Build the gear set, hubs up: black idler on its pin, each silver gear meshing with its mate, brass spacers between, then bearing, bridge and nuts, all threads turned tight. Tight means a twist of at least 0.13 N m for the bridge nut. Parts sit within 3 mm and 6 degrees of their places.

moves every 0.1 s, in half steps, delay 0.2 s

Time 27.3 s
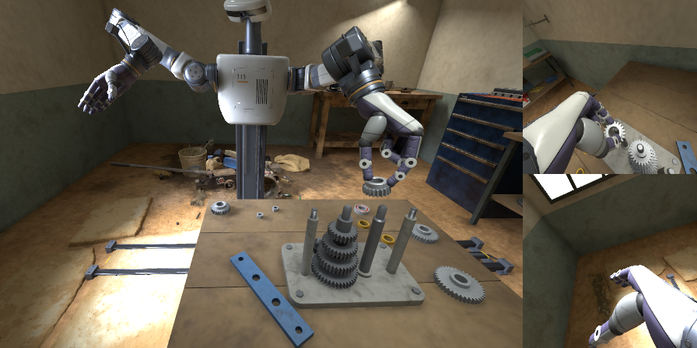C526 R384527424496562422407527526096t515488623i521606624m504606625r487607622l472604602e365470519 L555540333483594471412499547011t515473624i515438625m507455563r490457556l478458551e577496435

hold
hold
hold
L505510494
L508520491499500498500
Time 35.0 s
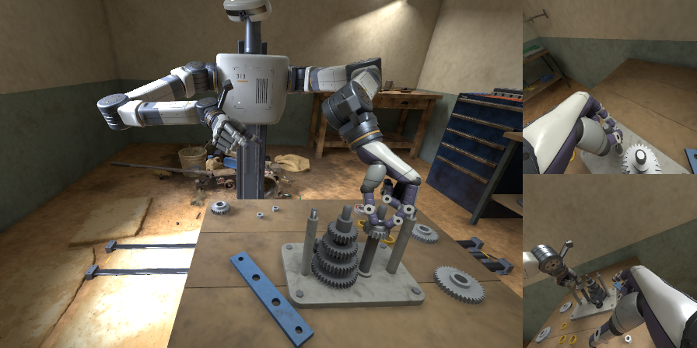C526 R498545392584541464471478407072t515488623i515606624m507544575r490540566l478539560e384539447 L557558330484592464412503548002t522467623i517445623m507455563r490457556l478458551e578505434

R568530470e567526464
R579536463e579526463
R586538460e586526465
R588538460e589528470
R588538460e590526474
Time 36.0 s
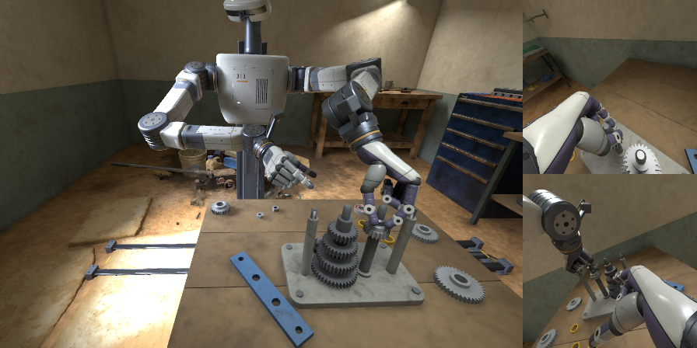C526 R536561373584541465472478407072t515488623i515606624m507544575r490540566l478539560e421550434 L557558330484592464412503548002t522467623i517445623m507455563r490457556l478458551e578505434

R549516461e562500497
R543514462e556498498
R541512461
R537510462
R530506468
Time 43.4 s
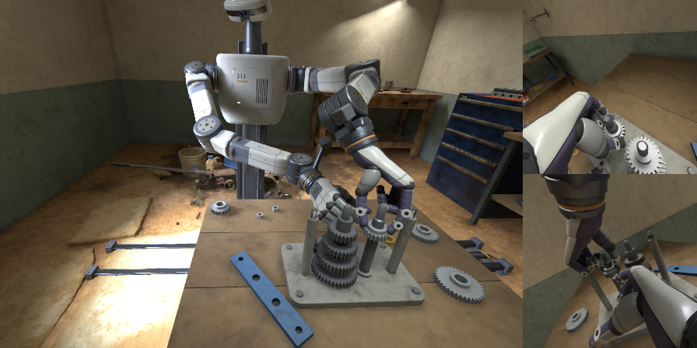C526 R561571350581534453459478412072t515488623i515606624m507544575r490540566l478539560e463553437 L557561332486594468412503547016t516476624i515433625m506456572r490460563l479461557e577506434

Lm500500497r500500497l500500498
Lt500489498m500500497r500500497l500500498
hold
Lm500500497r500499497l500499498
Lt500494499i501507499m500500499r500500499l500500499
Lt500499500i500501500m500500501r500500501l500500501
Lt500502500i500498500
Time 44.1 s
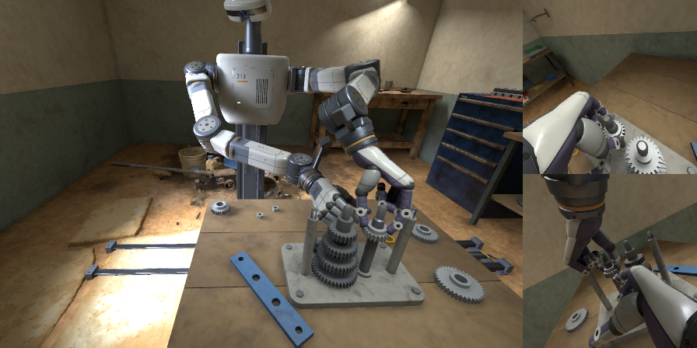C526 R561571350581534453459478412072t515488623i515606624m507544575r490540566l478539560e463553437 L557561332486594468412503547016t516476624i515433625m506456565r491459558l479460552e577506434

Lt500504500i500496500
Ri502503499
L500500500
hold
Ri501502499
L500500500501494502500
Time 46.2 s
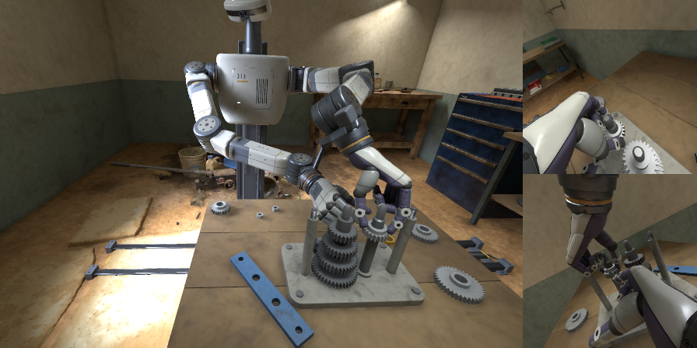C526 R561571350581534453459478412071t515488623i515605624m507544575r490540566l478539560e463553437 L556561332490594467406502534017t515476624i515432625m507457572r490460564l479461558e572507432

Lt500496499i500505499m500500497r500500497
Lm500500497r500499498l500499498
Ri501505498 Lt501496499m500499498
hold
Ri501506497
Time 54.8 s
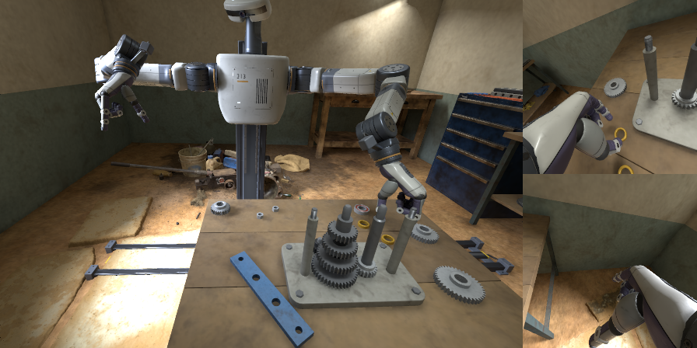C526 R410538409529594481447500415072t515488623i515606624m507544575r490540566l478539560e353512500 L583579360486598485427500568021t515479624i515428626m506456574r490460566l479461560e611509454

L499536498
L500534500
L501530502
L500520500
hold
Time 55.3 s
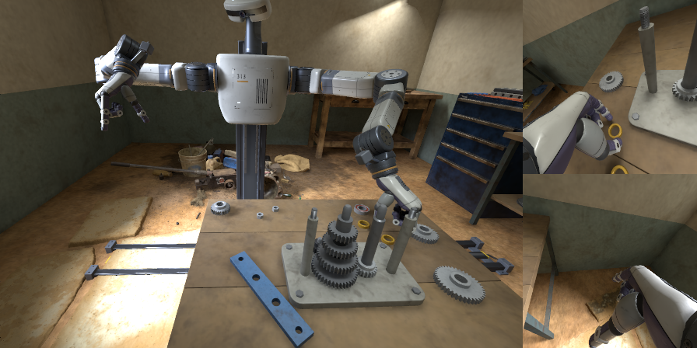C526 R410538409529594481447500415072t515488623i515606624m507544575r490540566l478539560e353512500 L583589360486598485427500568021t515479624i515428626m506456574r490460566l479461560e609514453

hold
hold
Lt500495500i500506500
hold
Li500507500
Lt500496500i500507500
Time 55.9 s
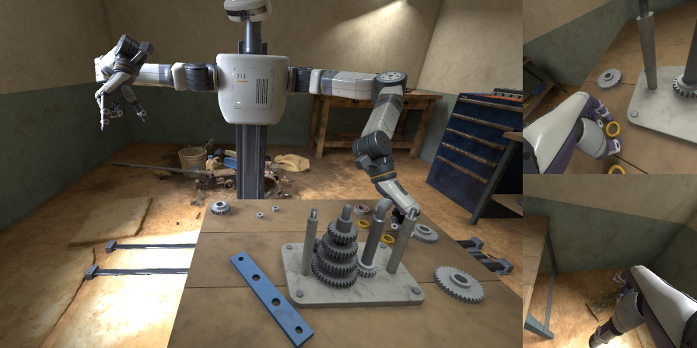C526 R410538409529594481447500415072t515488623i515606624m507544575r490540566l478539560e353512500 L583590360486598485427500568017t515476624i515432626m506456574r490460566l479461560e609514453

Lt500496500i500505499
Lt500497499i500506498l500500499
Lm500500498r500500498l500500498
Lm500500497r500500497l500500497
L500496500m500500497
L501484502i501504499m500500497r499499498
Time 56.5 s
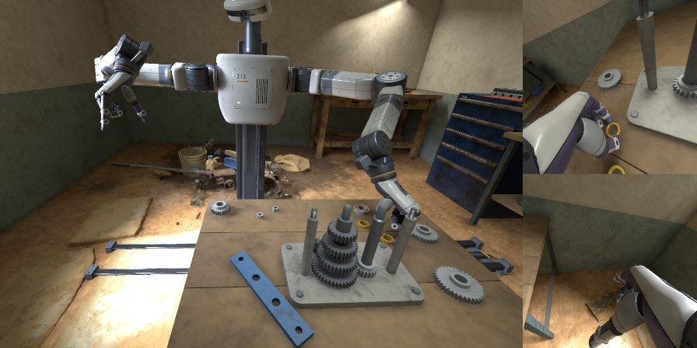C526 R410538409529594481447500415072t515488623i515606624m507544575r490540566l478539560e353512500 L583591359486598485427500568014t515475624i515435626m506456573r490460565l478461558e609514453

L499466498
Re501500502 L497446497498496501500e502472501
L486430487500492500500
R500500500 L471418471500490500500
L458412456500490500500
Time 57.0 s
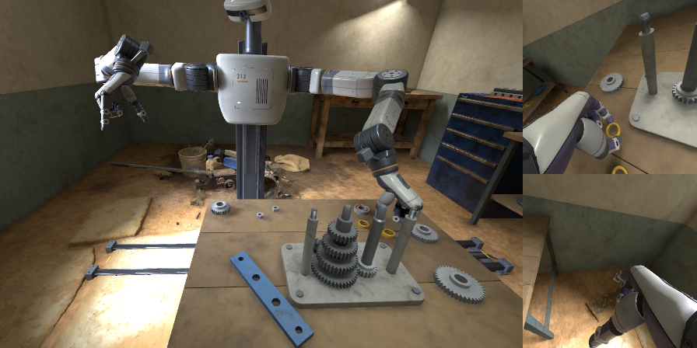C526 R410538409529594481447500415072t515488623i515606624m507544575r490540566l478539560e353512500 L583585359486598484426500568015t515475624i516435625m506456569r490459562l478461557e610512453

L453412451500488500500
L453412451500488500500e441462461
L451410452500488500500e432460459
L451410452500490500500e425464457
L449412448500490500500e417470459
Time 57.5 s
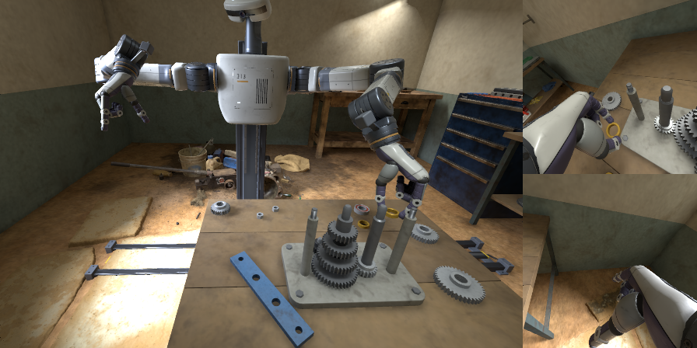C526 R410538409529594481447500415072t515488623i515606624m507544575r490540566l478539560e353512499 L573563349487598483420500560015t515475624i516435625m506456569r490459562l478461557e599503445

L449426446499488498500
L446446445499486498500
L454478455500488500500
L468510470
L490524486
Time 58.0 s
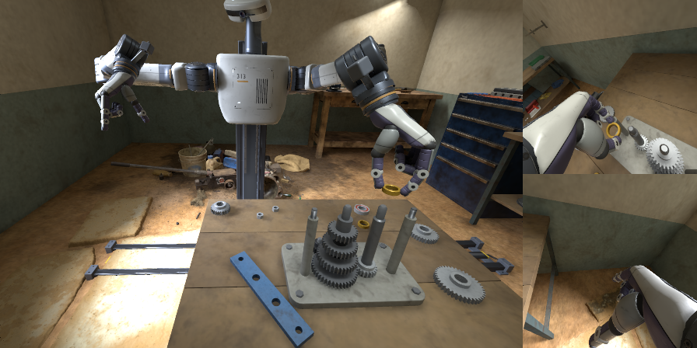C526 R410538409529594481447500415072t515488623i515606624m507544575r490540566l478539560e353512499 L560543336490598482414500551015t515475624i516435625m506456569r490459562l478461557e576497435

L501518496
hold
hold
hold
L499514498500498500500
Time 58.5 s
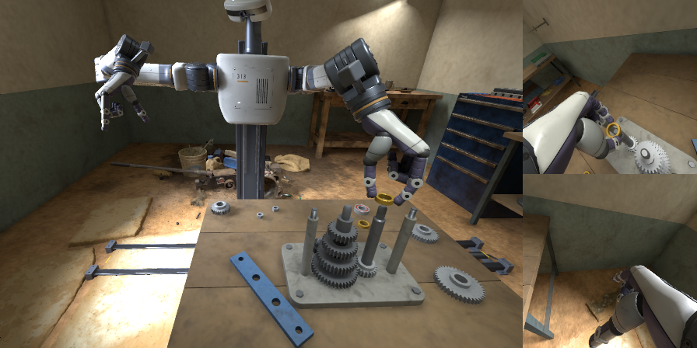C526 R410538409529594481447500415072t515488623i515606624m507544575r490540566l478539560e353512499 L556546332490598482413500549015t515475624i516435625m506456569r490459562l478461557e568500432

L503528497t502496500r500500499l501499499
L501538498
L502538499
L500532500
L500528500
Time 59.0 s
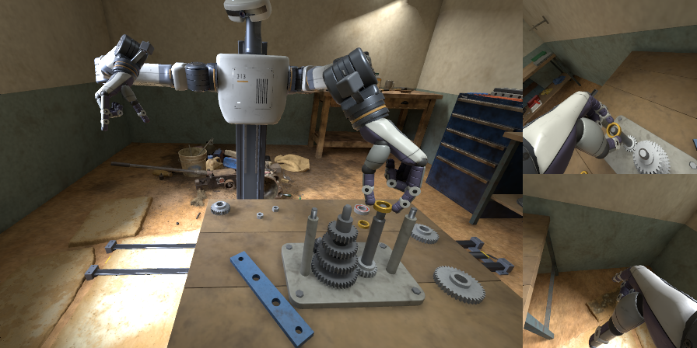C526 R410538409529594481447500415072t515488623i515606624m507544575r490540566l478539560e353512499 L557550332490598482412500548015t516476625i516435625m506456569r490459562l479460556e568502432

L500530500498500499500t499496499
L501538502495500497500e508510498
L501550502493500498500
L499556502492500500500
L501564502490500503500
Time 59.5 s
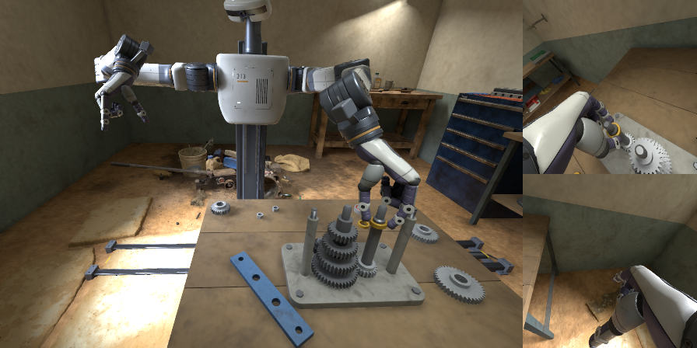C526 R410538409529594481447500415072t515488623i515606624m507544575r490540566l478539560e353512499 L557560332491598480412502548015t515475624i516435625m506456569r490459561l479460556e570507432

L501564502489500505500
L501562502489500505500
L501552502491500505500
L501538502495500504500e507516502
L500524500497500503500e502506501
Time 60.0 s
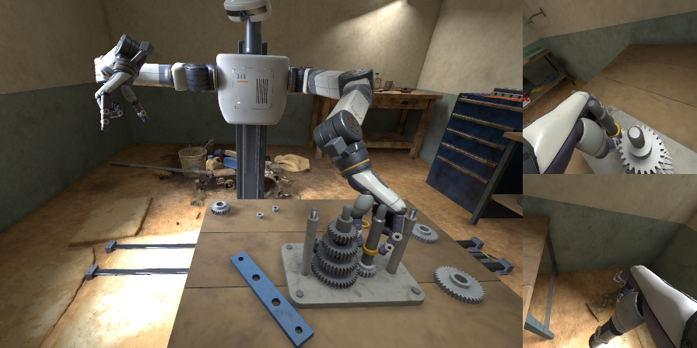C526 R410538409529594481447500415072t515488623i515606624m507544575r490540566l478539560e353512499 L557574332489595472412504548015t515475624i516435625m506456569r490459561l479460556e574513432

L500510500
hold
hold
hold
Lt501498500i500502500
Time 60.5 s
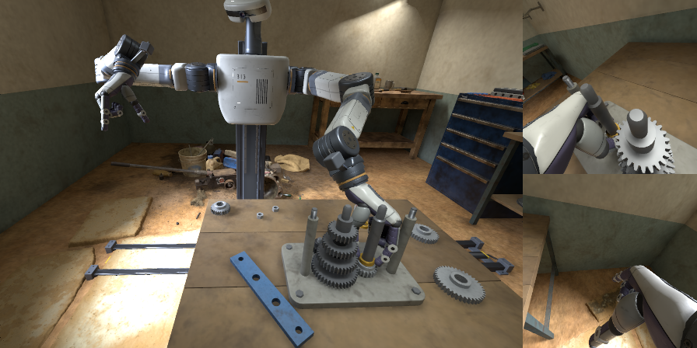C526 R410538409529594481447500415072t515488623i515606624m507544575r490540566l478539560e353512499 L557580332487594469412503548015t515475624i516435625m506456569r490459561l479460556e575515433

Lt500499500i500500501
Lt500502500i500498500
Lt500503500i500497499
Li500498499
Li500497500
hold
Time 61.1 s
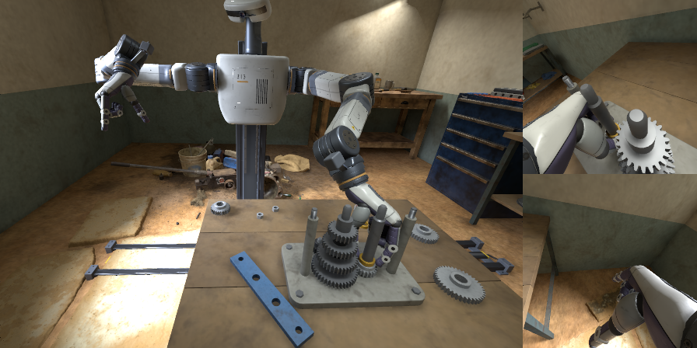C526 R410538409529594481447500415072t515488623i515606624m507544575r490540566l478539560e353512499 L557580332487594469412503548018t515477624i516432625m506456569r490459561l479460556e575515433

hold
L500494500
L500480500
L500460500
L500442500
L500428500
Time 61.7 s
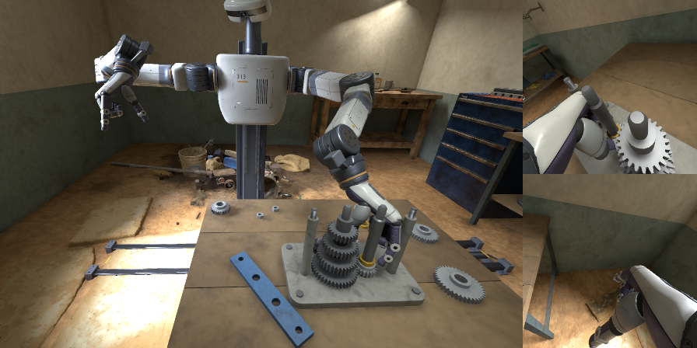C526 R410538409529594481447500415072t515488623i515606624m507544575r490540566l478539560e353512499 L557578332487594469412503548019t515477624i516430626m506456569r490459561l479460556e575515433

L500418500t500499500m500500502r500500502l500500502e508456506
L500412500m500501503e504450505
L500412500m500501503r500500502
L500422500m500500502r500500502l500500501
L500436500m500499502
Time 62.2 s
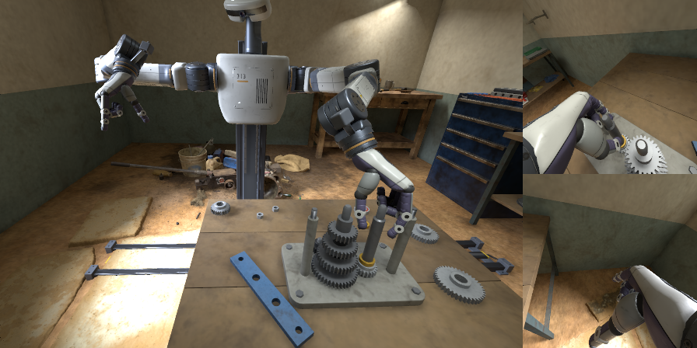C526 R410538409529594481447500415072t515488623i515606624m507544575r490540566l478539560e353512499 L557560332487594469412503548019t515477624i516430626m506457571r490459563l478460557e577505434

L500458500r500500502l500501501
Li499500500r500501501
L500496500r500501501
Ll501500501
hold
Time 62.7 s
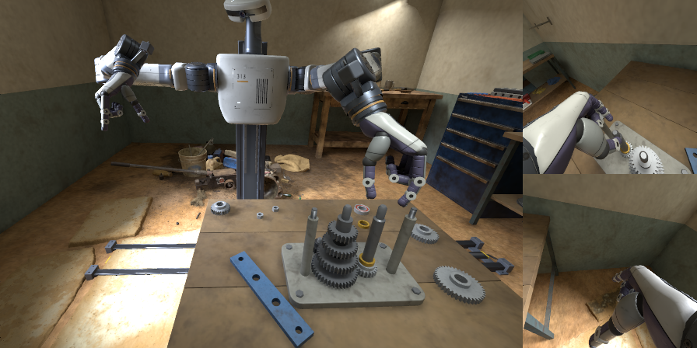C526 R410538409529594481447500415072t515488623i515606624m507544575r490540566l478539560e353512499 L557546332487594469412503548019t515477624i515430626m506456574r490460566l478461559e577499435

L498500501t500505500i500495500
L484494511500502500500t500516500i500484500
L467488522500506500500
L449478538499510498500
L433476549499514498500e514472511
L422490554501520498500t500501500e512474511
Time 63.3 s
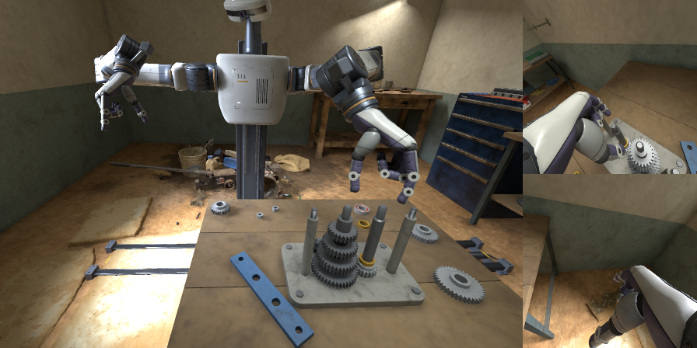C526 R410538409529594481447500415072t515488623i515606624m507544575r490540566l478539560e353512499 L552544335486594470414504550040t515491625i515415626m506456574r490460566l479461559e578498435

L418512555502524499500e510486507
L419530557502520499500e505498503
L419538557502516499500e495504497
L417544558502516499500e485508492
L415546558502516499500e481508491
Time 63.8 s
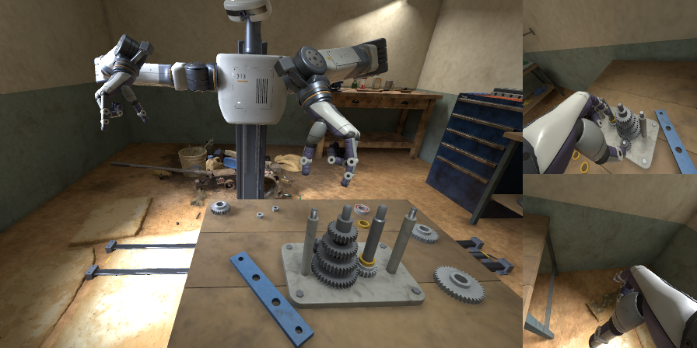C526 R410538409529594481447500415072t515488623i515606624m507544575r490540566l478539560e353512499 L532545349483594472423505564043t515493625i515414626m506456574r490460566l479461559e581493437

L415546560502516499500
L415546558501518498500
L419544557499518498500
L417546558500518500500e465512487
L419544557502518499500
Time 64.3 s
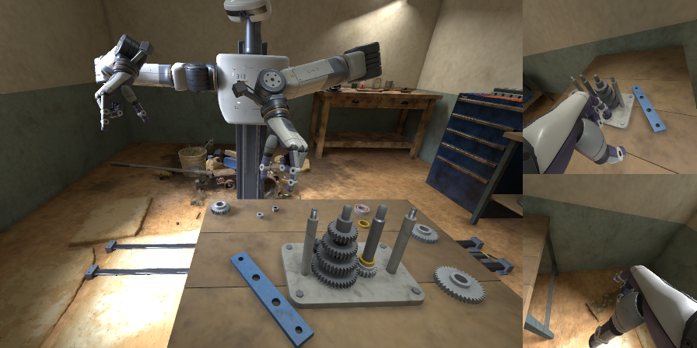C526 R410538409529594481447500415072t515488623i515606624m507544575r490540566l478539560e353512499 L508558366480595476435506576043t515493625i515414626m506456574r490460566l479461559e574497434

L415544558502518499500
L415546558502518499500
L417546558502518499500
L424546553499518498500e447518490
L432544547499516498500
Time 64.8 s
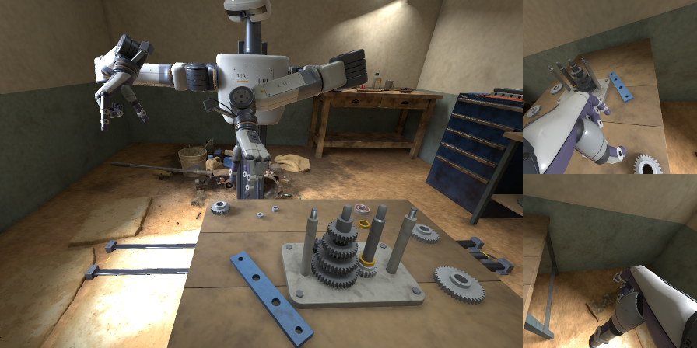C526 R410538409529594481447500415072t515488623i515606624m507544575r490540566l478539560e353512499 L489569379478595480446505584043t515493625i515414626m506456574r490460566l479461559e565501431

L453540532500510500500
L474536518502506499500
L490524507
hold
hold
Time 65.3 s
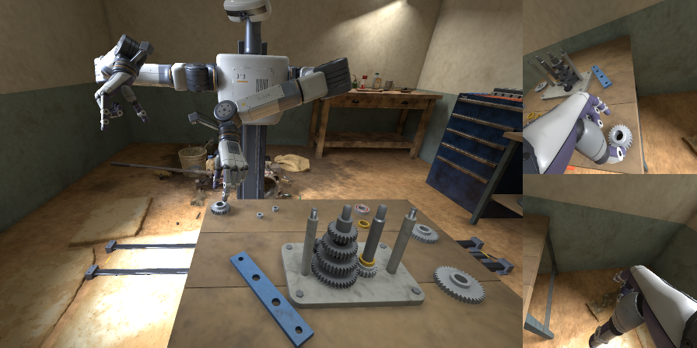C526 R410538409529594481447500415072t515488623i515606624m507544575r490540566l478539560e353512499 L476579388477596482455505589043t515493625i515414626m506456574r490460566l479461559e554506430

hold
hold
hold
L502498499
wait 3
L500510500498494501500
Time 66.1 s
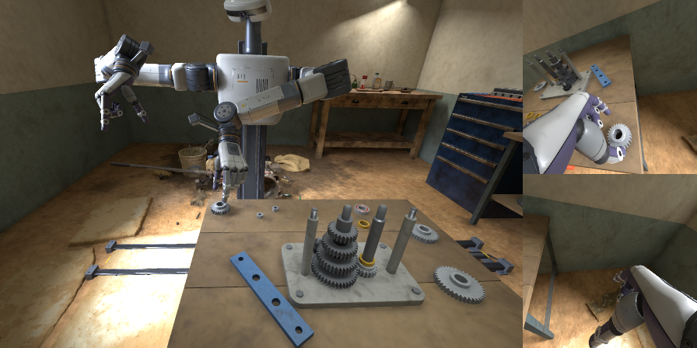C526 R410538409529594481447500415072t515488623i515606624m507544575r490540566l478539560e353512499 L476579388477596482455505589043t515493625i515414626m506456574r490460566l479461559e554507429

L502518499498490501500
L501526502501486502500
L501528502501486502500
L501532502500490500500e481514499
L502530499e487512500
L500528500
